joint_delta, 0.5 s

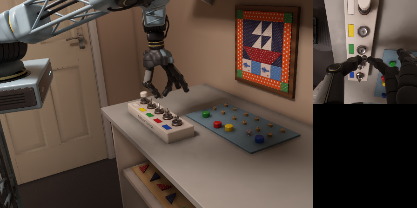R joints 39 72 78 123 -81 70 64, 576 158 130, 1 0 -100, 96 29 1, 13, tips 0 -20 175, 30 98 175, 0 16 177, -30 99 175. Torso joints 569. Base. Camera 351 -1066 541, 15 93 -35, 98 -19 -8

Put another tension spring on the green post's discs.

R499502488514492489513487t500507497i500497501m500490496r500497501 B500500500
